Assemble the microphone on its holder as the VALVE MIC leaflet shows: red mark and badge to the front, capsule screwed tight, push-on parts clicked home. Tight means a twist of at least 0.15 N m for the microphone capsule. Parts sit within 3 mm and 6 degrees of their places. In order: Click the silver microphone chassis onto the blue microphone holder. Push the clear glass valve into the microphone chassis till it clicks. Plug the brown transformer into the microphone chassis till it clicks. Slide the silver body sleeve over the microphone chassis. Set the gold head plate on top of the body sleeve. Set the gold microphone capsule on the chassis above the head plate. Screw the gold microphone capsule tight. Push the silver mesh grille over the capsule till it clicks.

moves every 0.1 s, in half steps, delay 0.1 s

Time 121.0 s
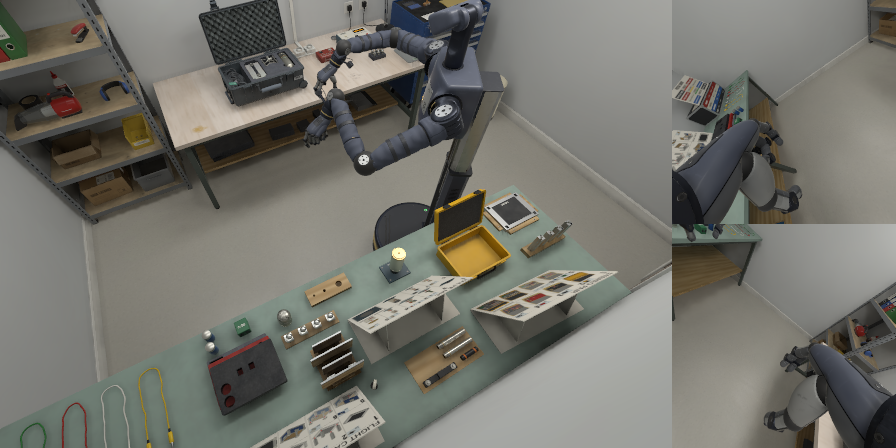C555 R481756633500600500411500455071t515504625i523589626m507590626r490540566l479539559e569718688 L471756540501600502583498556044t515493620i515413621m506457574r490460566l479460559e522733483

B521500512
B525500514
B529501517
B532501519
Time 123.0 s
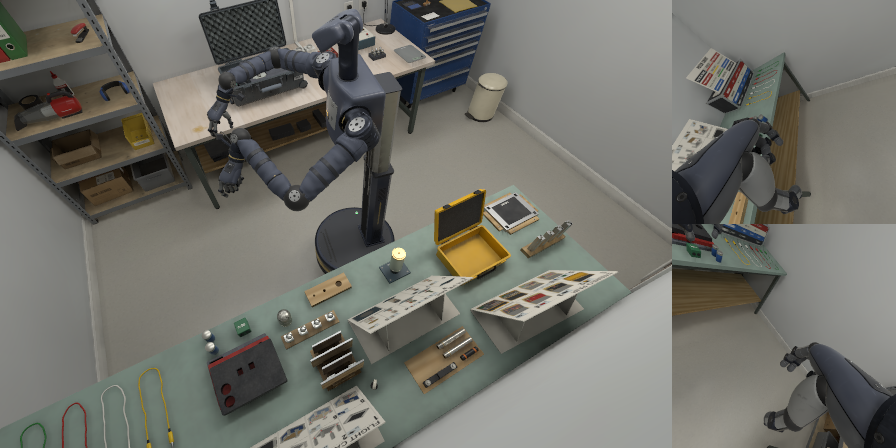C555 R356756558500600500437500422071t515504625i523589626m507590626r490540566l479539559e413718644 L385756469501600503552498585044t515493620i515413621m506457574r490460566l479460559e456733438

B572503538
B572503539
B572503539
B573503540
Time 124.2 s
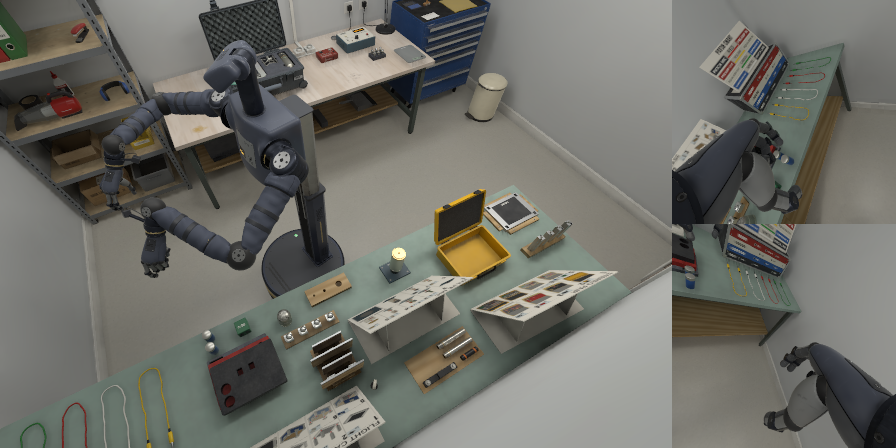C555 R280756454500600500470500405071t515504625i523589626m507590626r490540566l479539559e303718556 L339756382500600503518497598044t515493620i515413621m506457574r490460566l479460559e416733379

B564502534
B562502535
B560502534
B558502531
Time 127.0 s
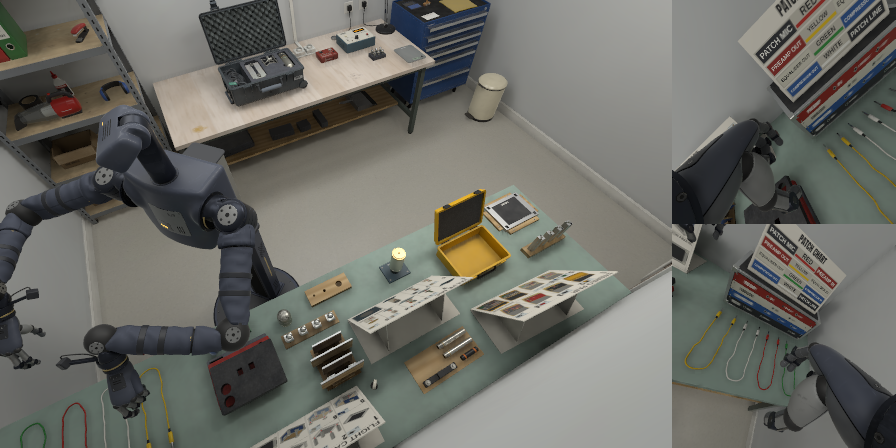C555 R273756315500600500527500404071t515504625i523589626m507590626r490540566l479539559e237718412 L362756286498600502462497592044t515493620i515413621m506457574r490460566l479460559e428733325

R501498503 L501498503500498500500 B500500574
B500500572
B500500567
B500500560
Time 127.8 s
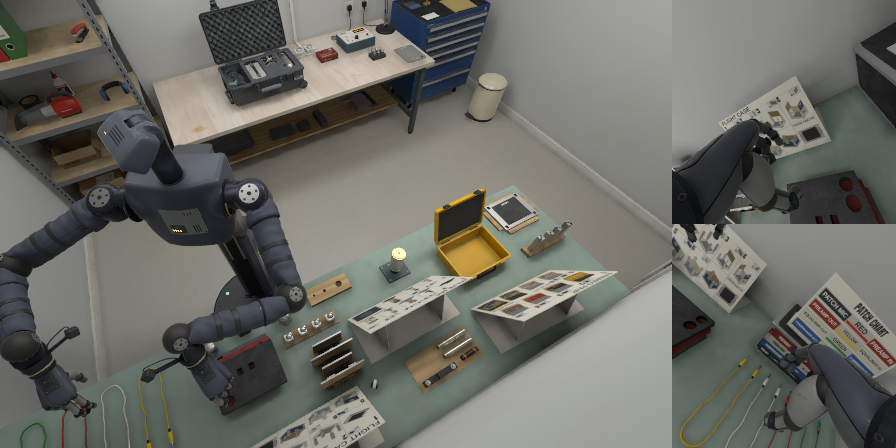C555 R320756288500600500558500418071t515504625i523589626m507590626r490540566l479539559e253718367 L414756291497600501432497574044t515493620i515413621m506457574r490460566l479460559e462733350

R495500502500502500500 L494500500500502500500
hold
hold
hold
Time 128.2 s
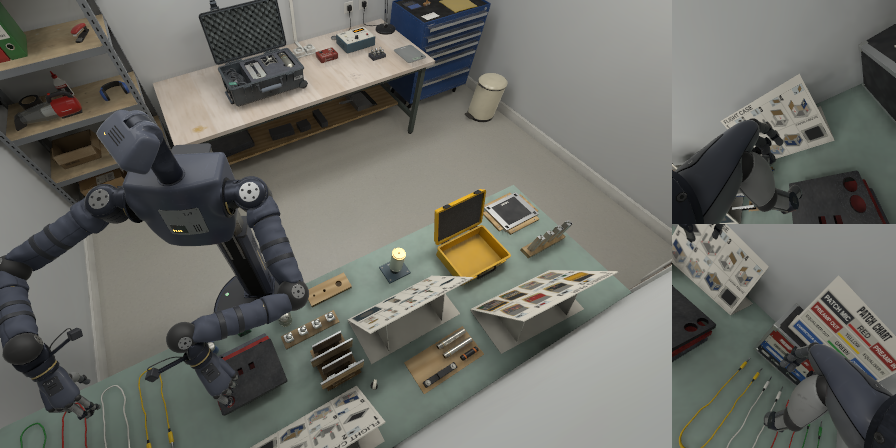C555 R320756288500600500558500418071t515504625i523589626m507590626r490540566l479539559e253718367 L413756291497600501433497574044t515493620i515413621m506457574r490460566l479460559e462733351

hold
hold
hold
hold
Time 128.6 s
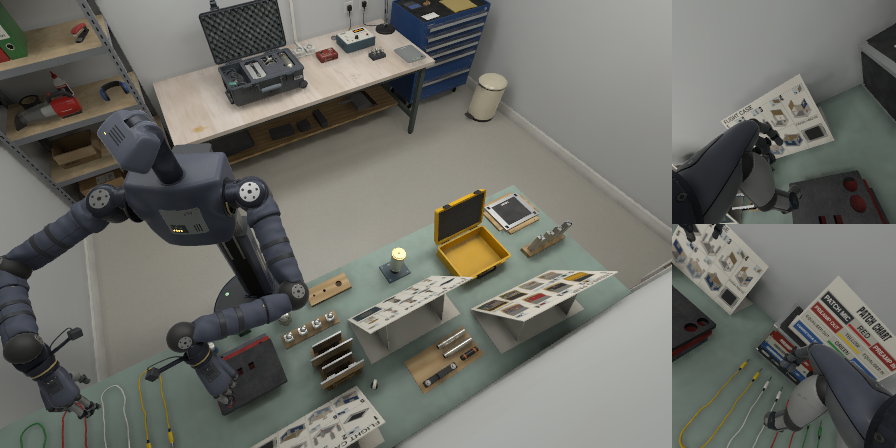C555 R320756288500600500558500418071t515504625i523589626m507590626r490540566l479539559e253718367 L414756291497600501433497574044t515493620i515413621m506457574r490460566l479460559e462733351

Lt500501501i500498501m500500502
Lt501506503i502493504m499498516
Lt503512503i505487504m499485536
Lt500514502i507485502m500453546
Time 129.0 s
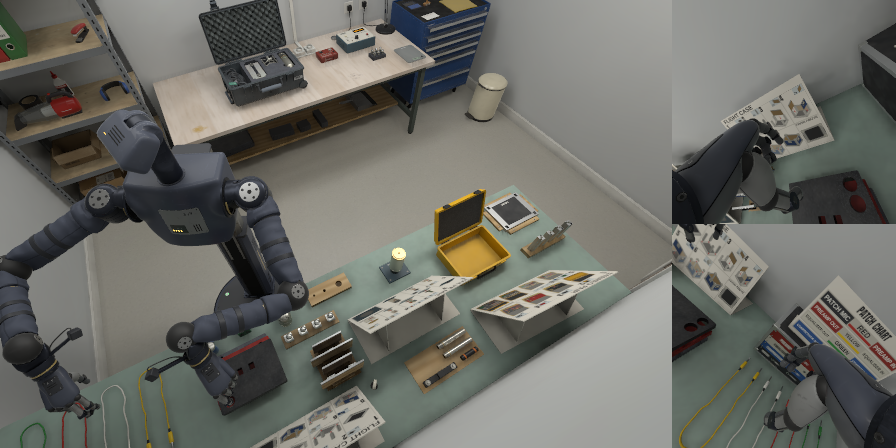C555 R320756288500600500558500418071t515504625i523589626m507590626r490540566l479539559e253718367 L413756292497600501433497574054t516499623i517405624m505455592r490460566l479460559e462733351

Lt501512501i506492501m501441534
Lt500508500i504495499m501457514
Lt499504500m501477502
Lm500492500
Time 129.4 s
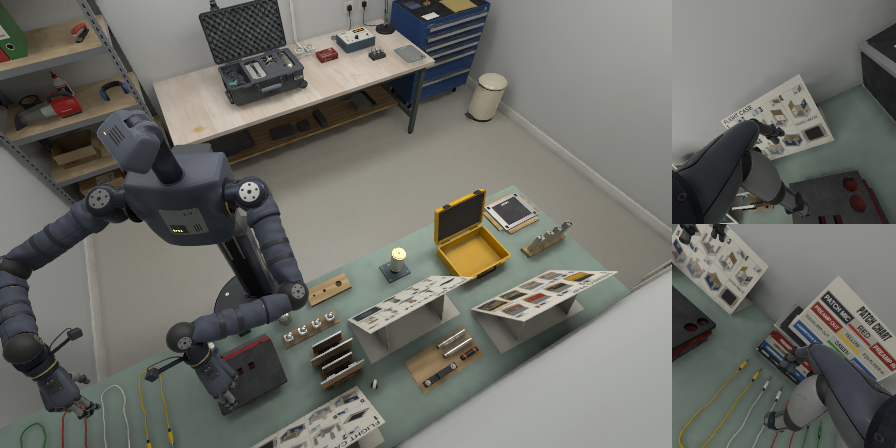C555 R320756288500600500558500418071t515504625i523589626m507590626r490540566l479539559e253718367 L413756291497600501433497574096t516512623i523397625m506398626r490460566l479460559e462733351

L502500501t499499500i501500500m500501500
L523510503500496500500t499491501i500508500m500510499e523492507
L553526507500492500500t500483501i500509499e549494522
L581538509500488500500t500485501i500508499m500511500e561502536
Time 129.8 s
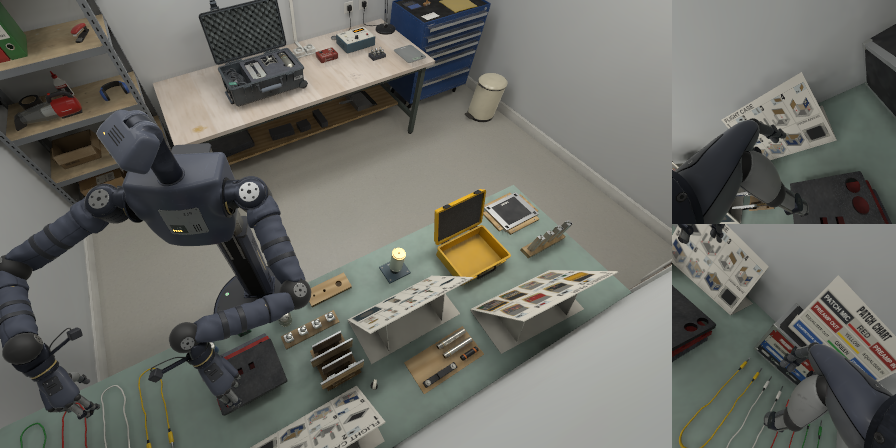C555 R320756288500600500558500418071t515504625i523589626m507590626r490540566l479539559e253718367 L419759292498600501430497572084t515504624i523406626m506404625r490460566l479460559e468732353

L591544511500486500500t500487500i500509499m500512500e562510543
L592544512500486500500t500487500i500513500m500512500
L591544511500486500500t500486500i500513500m500512500
L591542509498486499500t500488500i500512500m500512500
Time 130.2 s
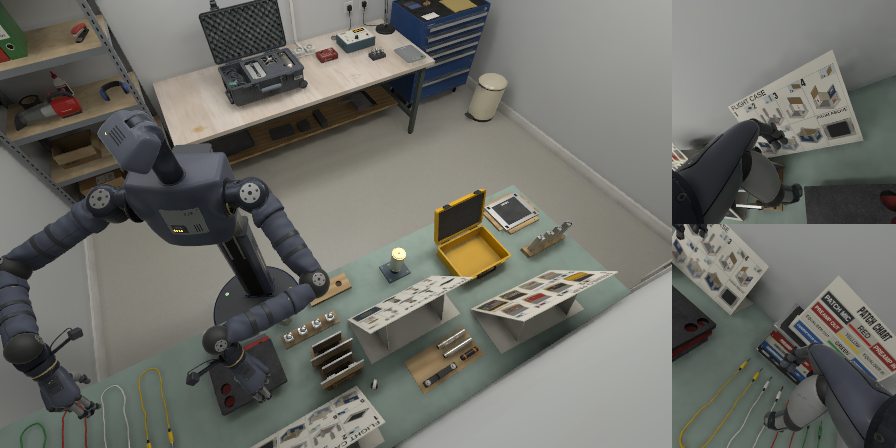C555 R320756288500600500558500418071t515504625i523589626m507590626r490540566l479539559e253718367 L439769294497600501423497564053t515486624i523419625m506418625r490460566l479460559e480735363

L593544510499486497500t500490500i500512500m500512500
L592544512501486498500t500491500i500512500m500512500
L592544512500486500500t500500499i500501500m500501500e540496545
L591544509498486499500t501487497i500506499m500507498r500500498l500500499e536492543
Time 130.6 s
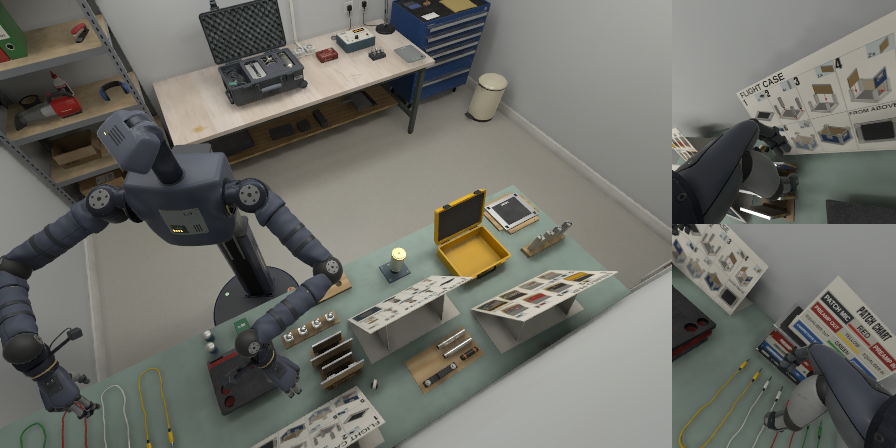C555 R320756288500600500558500418071t515504625i523589626m507590626r490540566l479539559e253718367 L459779297498600501417498555030t515476624i523431625m506431625r490460566l479460559e490735374

L591546509501486498500t500497500i500502500m500503500r499500500l500501500e531496541
L591544511501484498500t500498501r499500500e525502538
L591544511498484499500t500500501i500501500m500501500r500500501e521506539
L593544510498486499500t501483495i499509498m500509497r500499498l500499498
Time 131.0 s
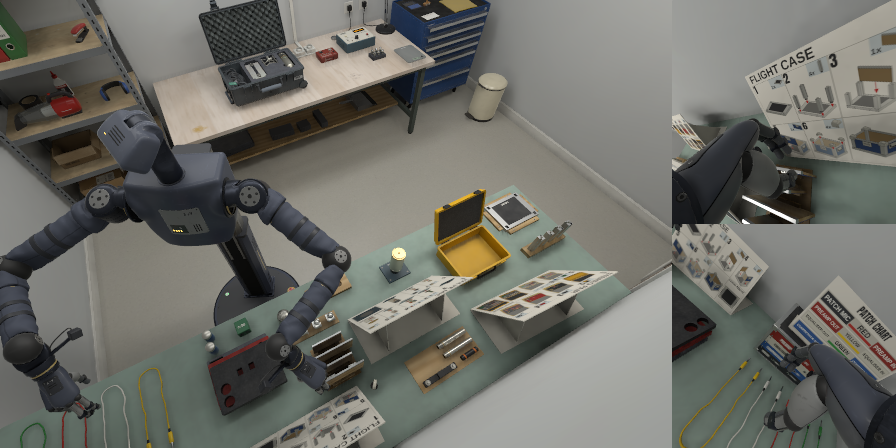C555 R320756288500600500558500418071t515504625i523589626m507590626r490540566l479539559e253718367 L480789299499600500411499545024t515473624i523434625m506434625r490460566l479461559e496736382

L593544510501486498500t499500500i501500500m501500500r501500500l500499500
L591544511501486498500t499504501i500498501m500498501l500500501
L591544511498486499500r500500501
L591546511498486499500
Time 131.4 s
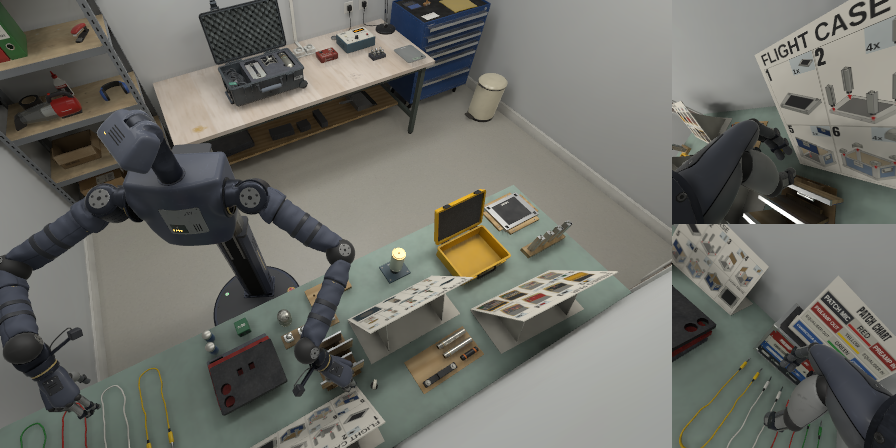C555 R320756288500600500558500418071t515504625i523589626m507590626r490540566l479539559e253717367 L500799301499600500407499536022t515471624i523434626m506434625r490460566l479461560e498736388

L589548511499486497500
L585552509499486497500
L579560509500488500500
L562558508500490500500e487512488
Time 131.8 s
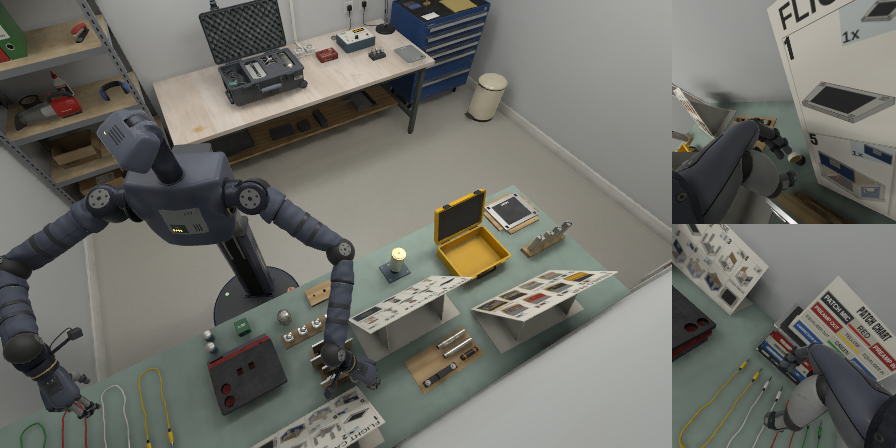C555 R320756288500600500558500418071t515504625i523589626m507590626r490540566l479539559e253717367 L519811304499600500403499526024t515472624i523434626m506434625r490460566l479461560e497739388

L543546505499492497500
L523526501
hold
L499500502
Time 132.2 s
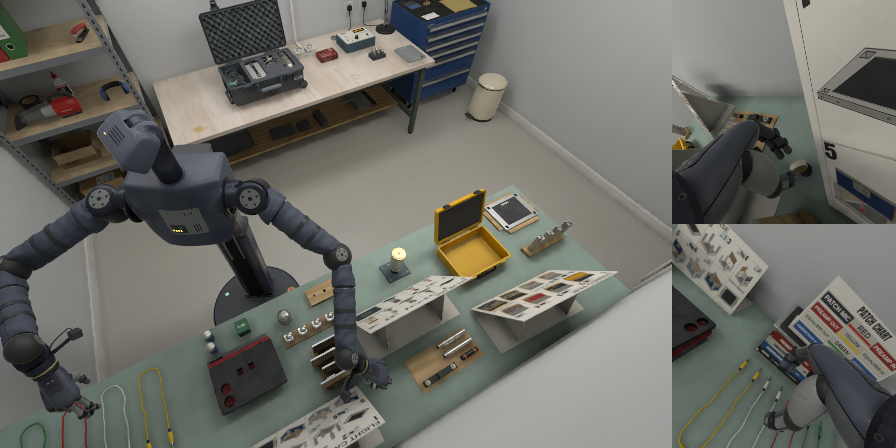C555 R320756288500600500558500418071t515504625i523589626m507590626r490540566l479539559e253717367 L526817304500600500403500523024t515472624i523434626m506434625r490460566l479461560e495740386

hold
L500500500
hold
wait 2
L500522500
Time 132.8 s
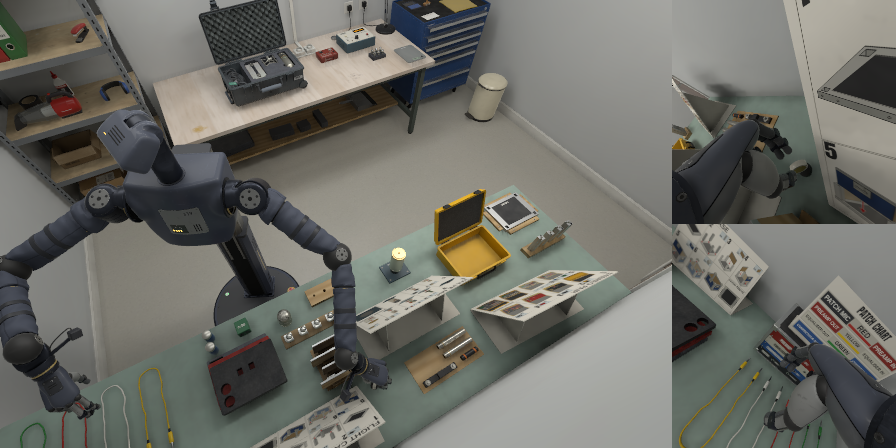C555 R320756288500600500558500418071t515504625i523589626m507590626r490540566l479539559e253717367 L526817304500600500403500523024t515472624i523434626m506434625r490460566l479461560e495740386

L503544499
L503548499
L503538499
L500522500
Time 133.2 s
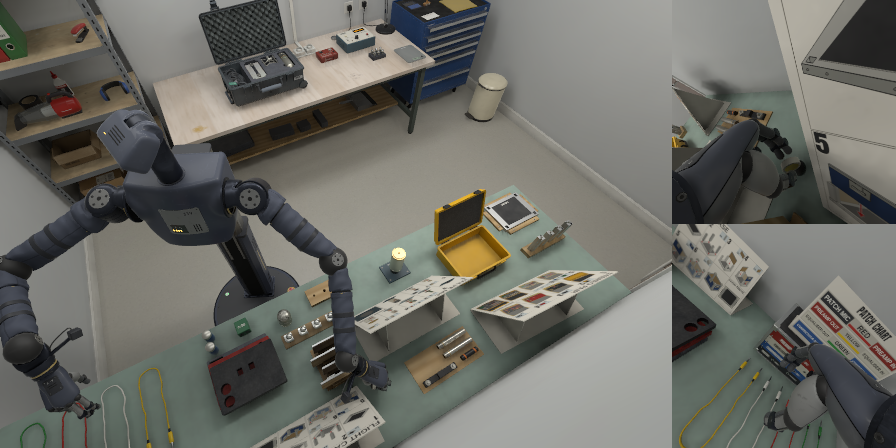C555 R320756288500600500558500418071t515504625i523589626m507590626r490540566l479539559e253717367 L526827304500600500403500523024t515472624i523434626m506434625r490460566l479461560e491745383

L499506502
hold
hold
hold
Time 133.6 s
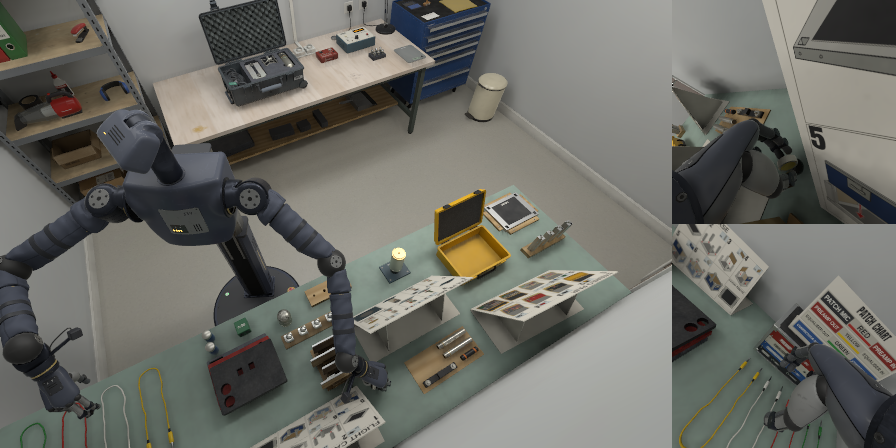C555 R320756288500600500558500418071t515504625i523589626m507590626r490540566l479539559e253717367 L526827304500600500403500523024t515472624i523434626m506434625r490460566l479461560e490745383

Lt500495500i500505500m500504500
Lt500494500i500506500m500505500
Li500506500m500505500
Lt500495500i500506500m500505500
Lt500496500m500505500
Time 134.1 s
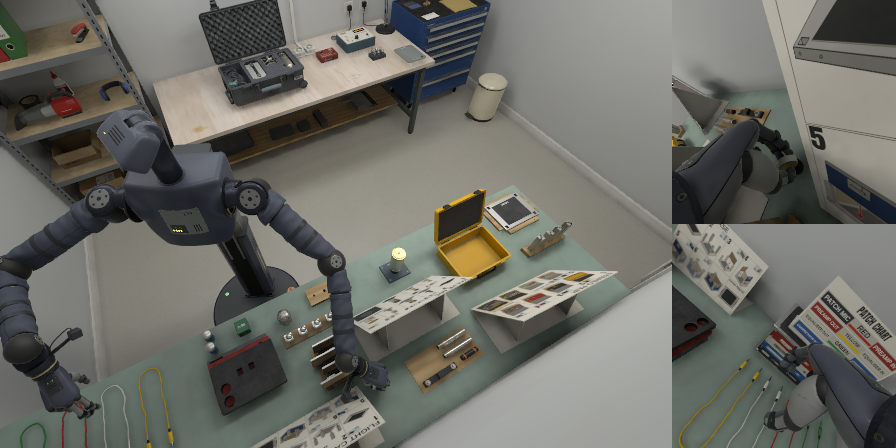C555 R320756288500600500558500418071t515504625i523589626m507590626r490540566l479539559e253717367 L526827304500600500403500523011t515466624i523440626m506439625r490460566l479461560e490745383

Lt501496499i500503499m500502499
Lt502486495i499508497m500506497r500500498l500500498
Lt503478491i498512495m499509495r500500497l501500497
L500498500m499510496
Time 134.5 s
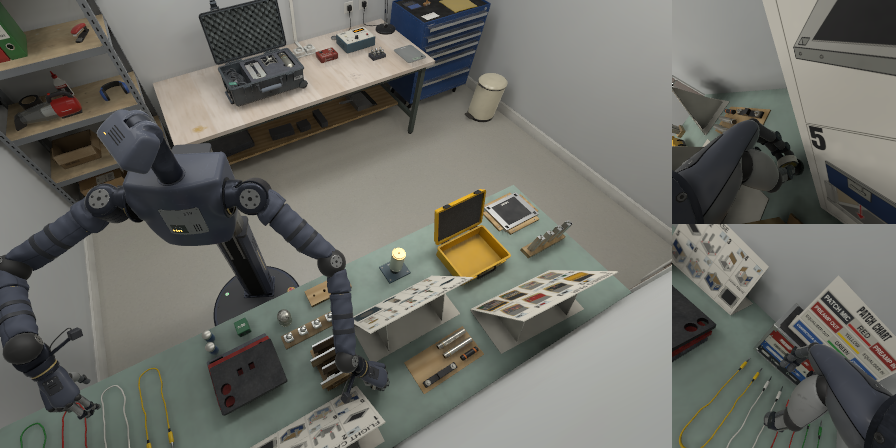C555 R320756288500600500558500418071t515504625i523589626m507590626r490540566l479539559e253717367 L526828304500600500403500523005t515463624i524443625m506442625r490460564l479461558e490745383

L500488500t502479491i498512495m499510495r500500497l501499497
L500472500r500500497
L502448505500498500500t502480492l501500498
L502428512t502481492m500509496r500500497l500500498
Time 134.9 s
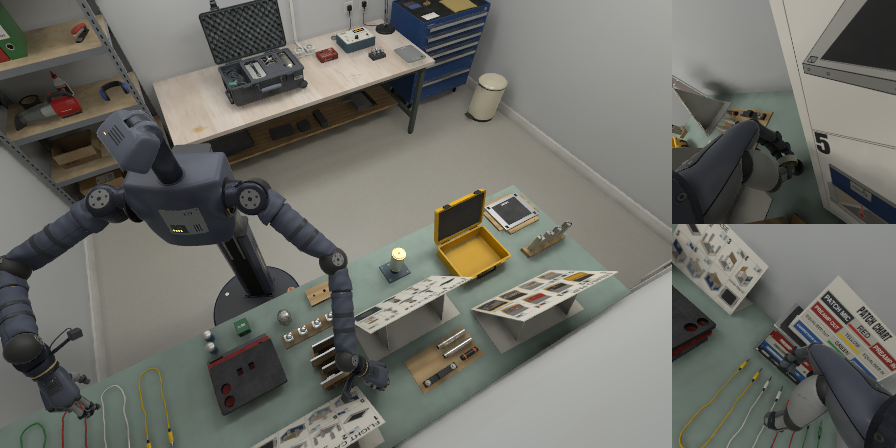C555 R320756288500600500558500418071t515504625i523589626m507590626r490540566l479539559e253717367 L526821304500600500402500522004t515462624i524443625m506442624r490460561l479460555e494743385

L506412518499498502500
L506402522501498503500t502482493i497510496r500499497l500500498e544448535
L507398525502498501500e540444534
L506398526500496500500t502483493m500508496r500499498l500499498
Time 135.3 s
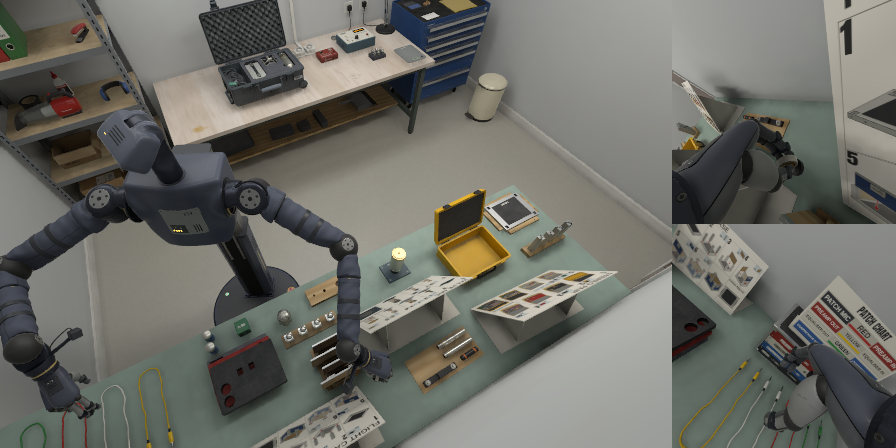C555 R320756288500600500558500418071t515504625i523589626m507590626r490540566l479539559e253718367 L528800309500600500402500520005t515463623i523443625m506442625r490459558l479460553e503732393

L507400531500496500500
L510402534502496501500
L510402539501496503500r499499499l500499499
L511402541501494503500
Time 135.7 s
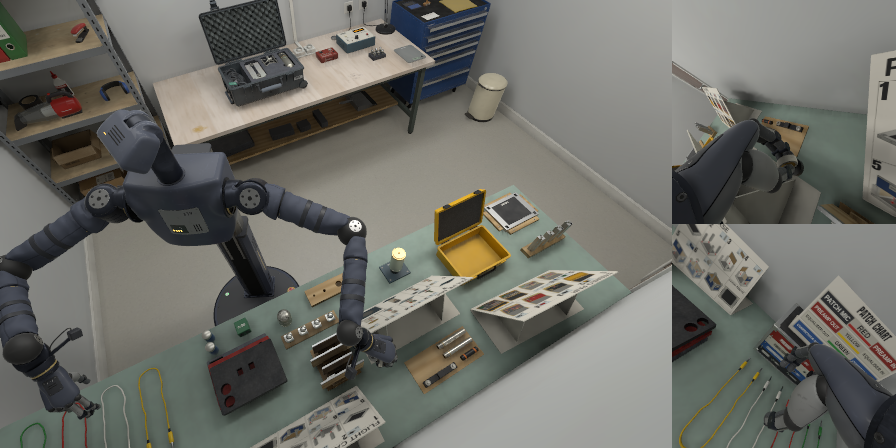C555 R320756288500600500558500418071t515504625i523589626m507590626r490540566l479539559e253718367 L529779316500600499401500517005t515463623i523443625m507443624r490459557l478459552e509721402

L513404542502494501500t502481493r500499499
L512408544502494501500
L516418556500492500500
L519434570500492500500
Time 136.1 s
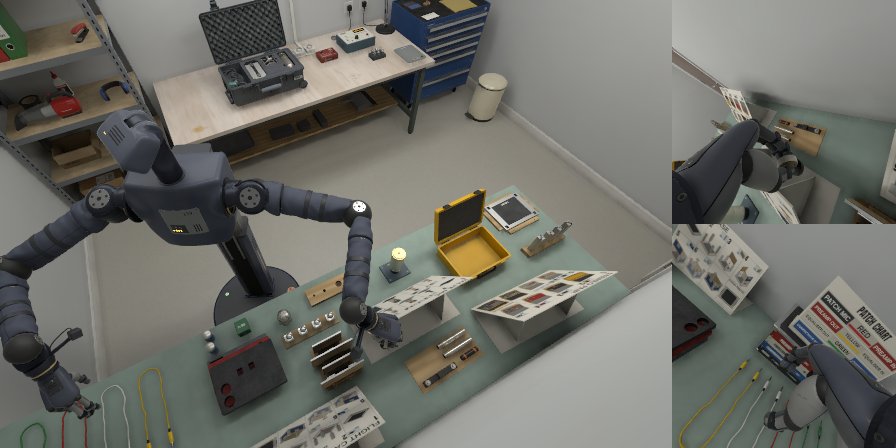C555 R320756288500600500558500418071t515504625i523589626m507590626r490540566l479539559e253718367 L532759327500600500401501512005t515463624i523443625m507442624r490458556l478458551e512710412

L523462587501490503500
L525486597501488503500
L526508599500488500500t502483493r499499500e491426579
L525522597500488500500e485434567
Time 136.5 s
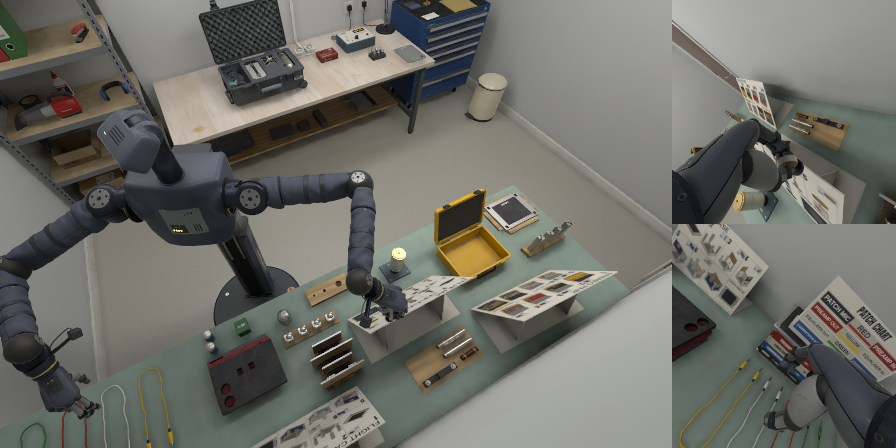C555 R320756288500600500558500418071t515504625i523589626m507590626r490540566l479539559e253718367 L538755347500600500400500504005t515463624i523443625m507442624r490458556l478458551e512693429

L526532595502488501500
L526534595502488501500
L526534595500486500500
L525534597500486500500t502481493i499510496m499509496
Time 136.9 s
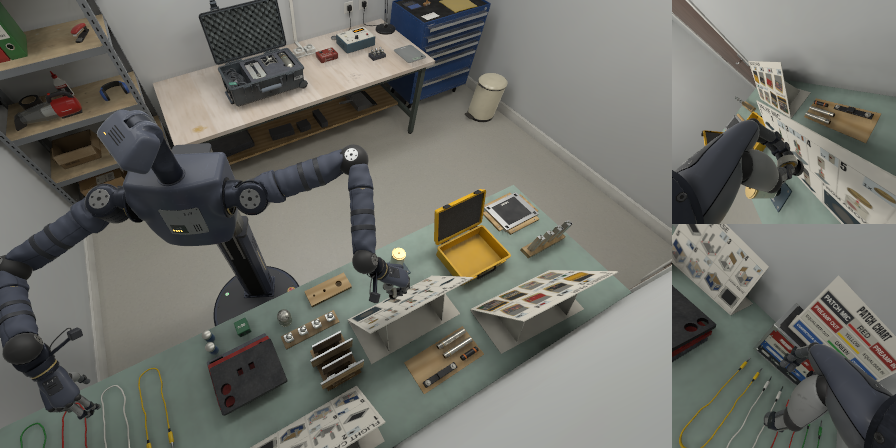C555 R320756288500600500558500418071t515504625i523589626m507590626r490540566l479539559e253718367 L543762368500600500400500494005t515463623i523443625m507442624r490457556l478458551e508681440

L526534595500488500500
L524534594500488500500
L524534594502488501500
L526534595502488501500
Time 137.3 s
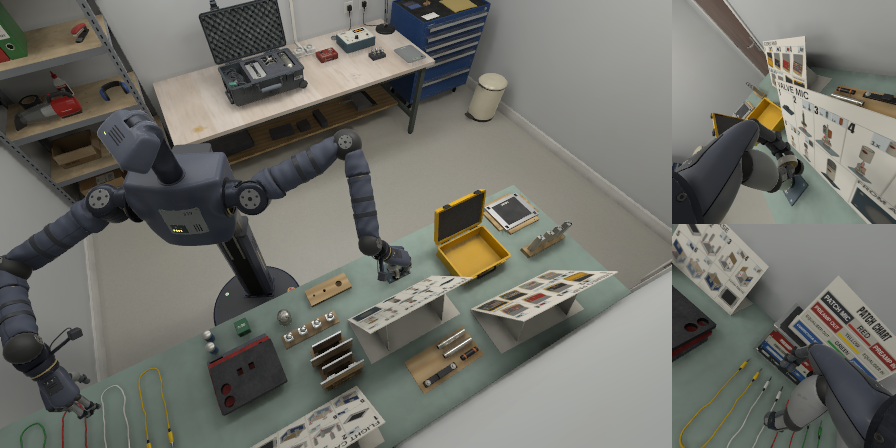C555 R320756288500600500558500418071t515504625i523589626m507590626r490540566l479539559e253718367 L549770390500600500401500485005t515463624i524444625m507442625r490457556l478458551e503674447

L526534595500488500500t502483493i498509497m499508496
L526534595500488500500t502483494
L526534595500488500500t502484494
L524534590500488500500
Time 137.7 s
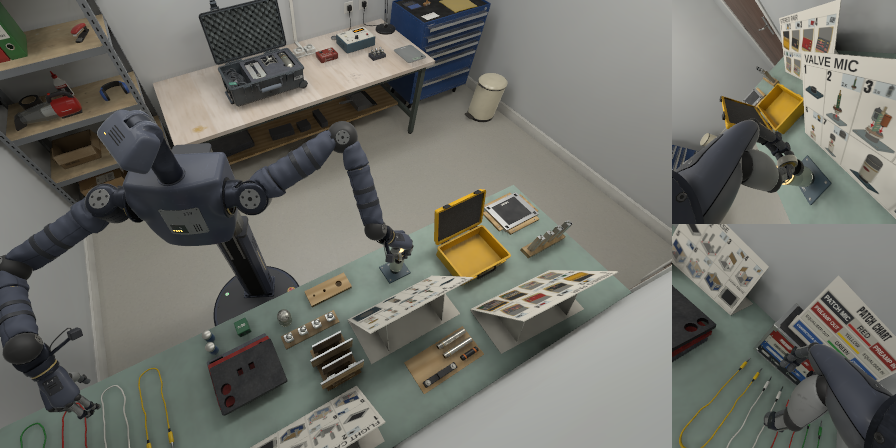C555 R320756288500600500558500418071t515504625i523589626m507590626r490540566l479539559e253718367 L554778411499600500403499476005t515463624i524443625m506442625r490457556l478458551e500671451

L519530570501492498500
L513524548501494498500
L505514524
Lt502485495i498508497m499507497
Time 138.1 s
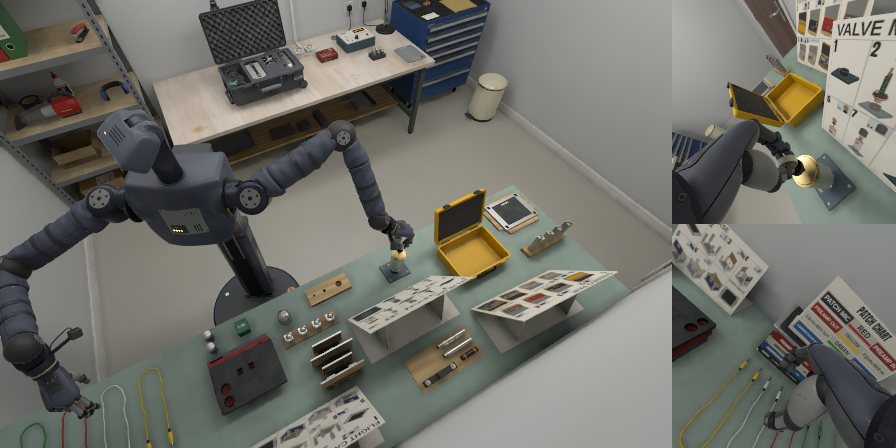C555 R320756288500600500558500418071t515504625i523589626m507590626r490540566l479539559e253718367 L557783422500600500404500471005t515463624i524443625m506442625r490457556l478458551e500672453

L498500499
hold
hold
hold
L498508495502500496500
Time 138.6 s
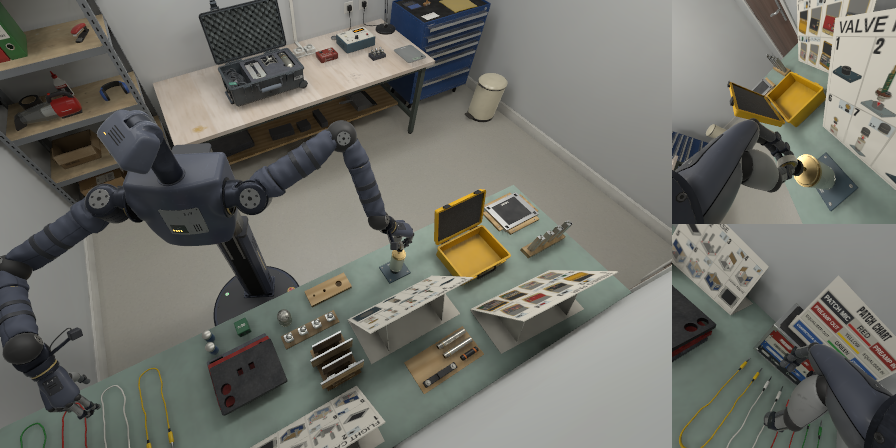C555 R320756288500600500558500418071t515504625i523589626m507590626r490540566l479539559e253718367 L557783422500600500404500471005t515463624i523443625m506442625r490457556l478458551e500672453

L496516490501500492500
L497514492
L499510497
L500506500t502486495i499508497m500506497
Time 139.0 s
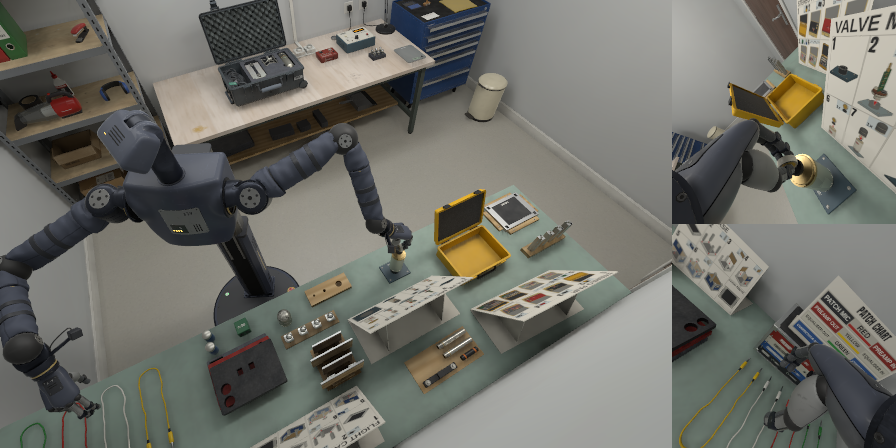C555 R320756288500600500558500418071t515504625i523589626m507590626r490540566l479539559e253718367 L557786421504600500404504471005t515463624i523443625m506442625r490457556l478458551e502675452

L500506500
L500506500
L500506500
hold
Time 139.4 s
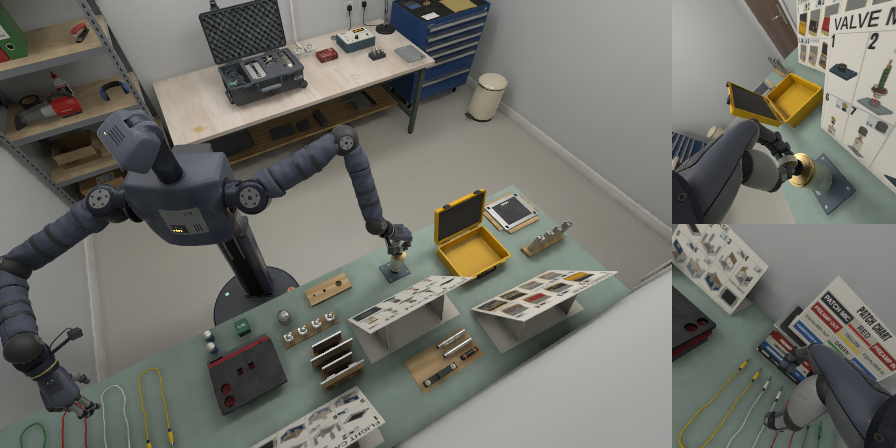C555 R320756288500600500558500418071t515504625i523589626m507590626r490540566l479539559e253718367 L557788421504600500404504471005t515463624i523443625m506442625r490457556l478458551e502676452

L498502499
hold
hold
L500500500500544500500t502485494i499509497m500507497
L501500498500586500500
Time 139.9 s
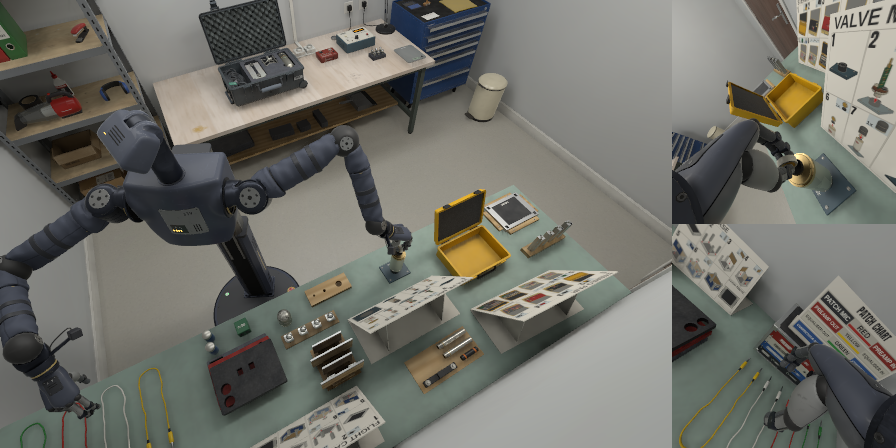C555 R320756288500600500558500418071t515504625i523589626m507590626r490540566l479539559e253718367 L557788421504600500401504484005t514463624i524443625m506443624r490457556l478458551e501675453

L500500500500600500500
L500500500497600501500
L500500500497600501500
L497500501498600499500
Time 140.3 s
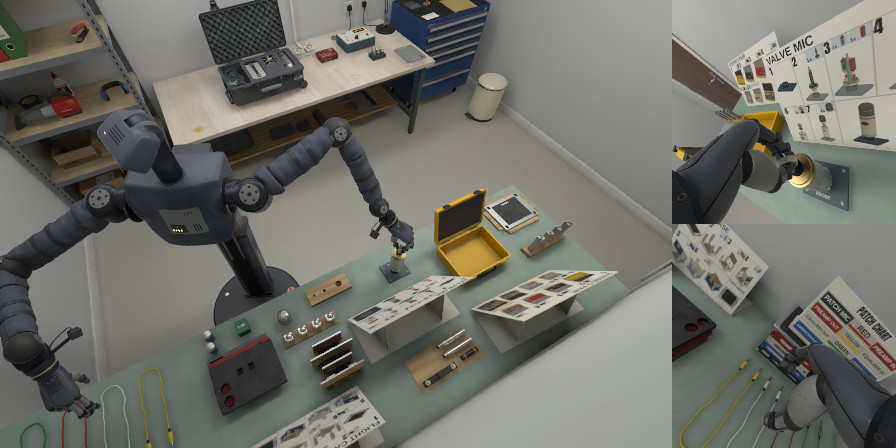C555 R320756288500600500558500418071t515504625i523589626m507590626r490540566l479539559e253718367 L557788421502600497417504556005t515464624i524444625m506443624r490457556l478458551e495680467

L497502501500600500500
L498502499500600500500
L498502499499600502500
L500502500499594502500
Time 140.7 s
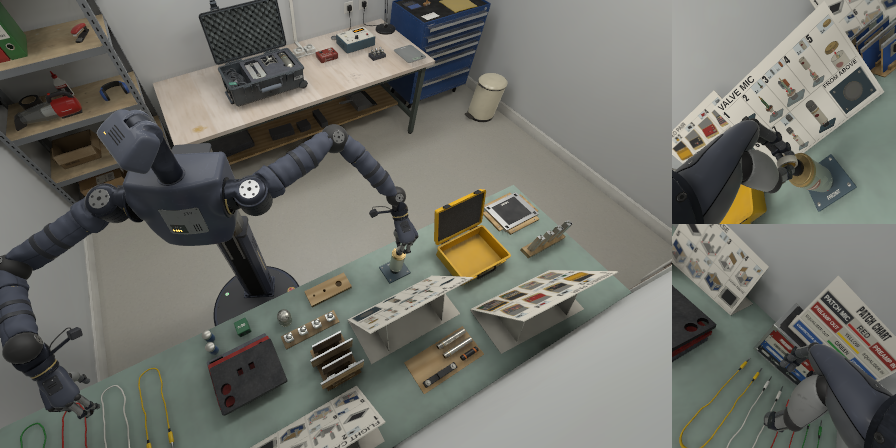C555 R320756288500600500557500418071t515504625i523589626m507590626r490540566l479539559e253718367 L557788421500600496480504598005t515463624i524444625m506443624r490457556l478458551e496695470

L500500500499558502500
L498500499499520502500
hold
hold
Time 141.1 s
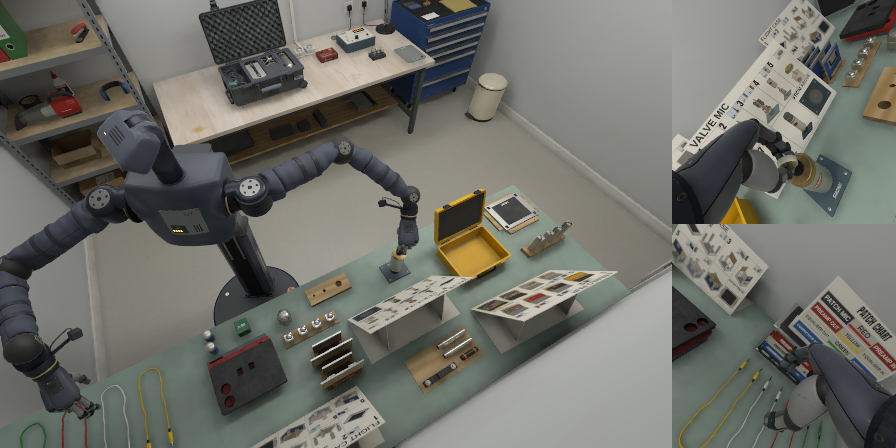C555 R320756288500600500558500418071t515504625i523589626m507590626r490540566l479539559e253718367 L557788421498600496506504600005t515463624i524444625m506443624r490457556l478458551e499699466

Lt501488496i498506498m499505498
Lt501496499i499502499m500502499
Lt500501500i500499500m500499500
Lt500502500i501498500m500498500
Lt500503500i501497500m500497500
Lt501504500i500496500m500496500
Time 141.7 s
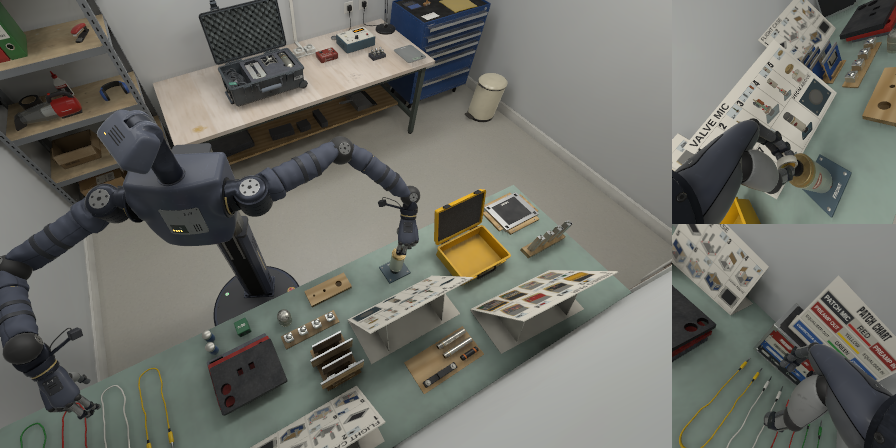C555 R320756288500600500558500418071t515504625i523589626m507590626r490540566l479539559e253718367 L557788421498600496506504600009t514465624i524442626m506441625r490457556l478458551e499699466

Lt501512500i500487500m500488500r500502503l501502502
Lt500514501i499484500m500486501r500502506l501502506
Lr500500505l500501504
Lt500506500r500500503l500501503
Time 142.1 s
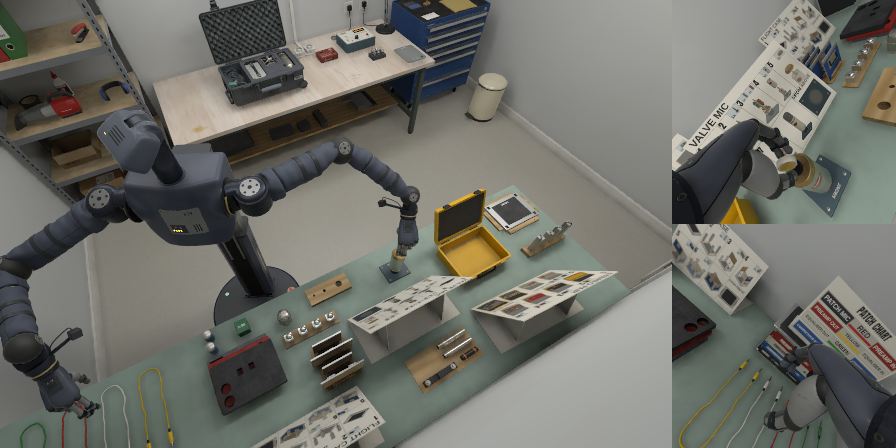C555 R320756288500600500558500418071t515504625i523589626m507590626r490540566l479539559e253718367 L557788421498600496505504600034t515477624i524428626m506428625r490459560l479460555e499699466

Lt500503500m500498500r500500502l500500502
Lr500500502
Lr500500502l501500502
Lr500500502
L503500499501498498500l500500502
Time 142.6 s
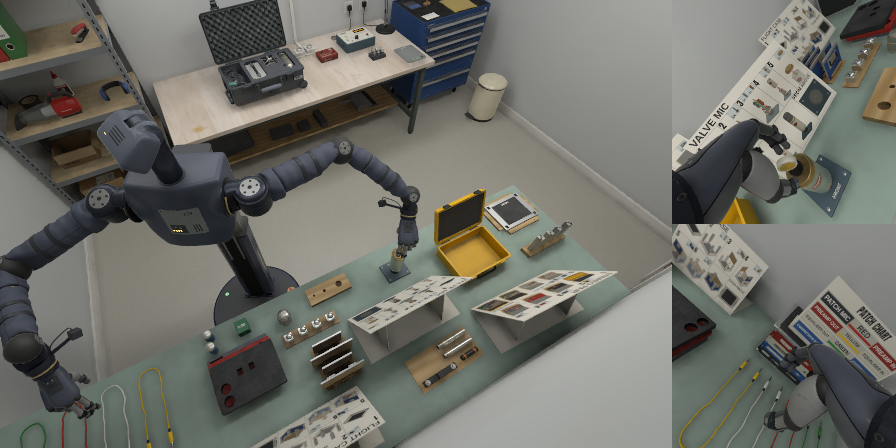C555 R320756288500600500558500418071t515504625i523589626m507590626r490540566l479539559e253718367 L557788421498600496505504600042t515482625i524424625m506425625r490459564l479461558e499699466

L519498486501484498500r500500502
L533494472502468501500r500501501l500500501
L529496466502462501500r500501501
L516498466500460500500
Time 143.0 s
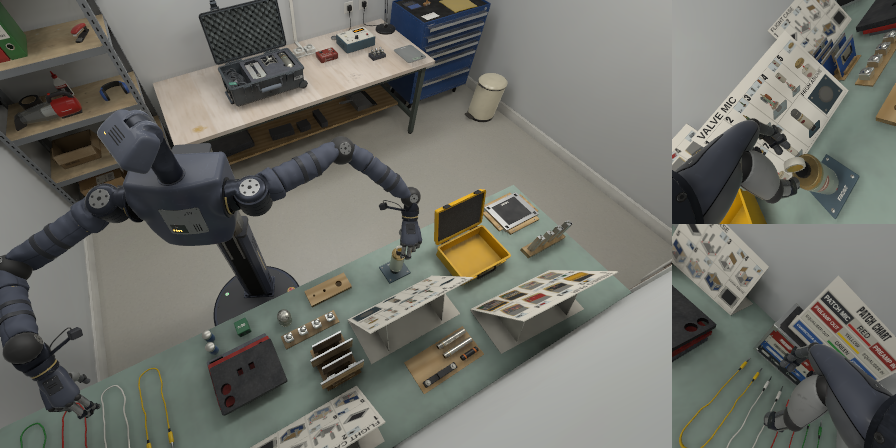C555 R320756288500600500558500418071t515504625i523589626m507590626r490540566l479539559e253718367 L561787417499600497489503599042t515482625i524424625m506425625r490459566l478461560e501697464

L505500472500460500500
L497500477501462498500
L488498482501462498500t502496500
L481498488500460500500
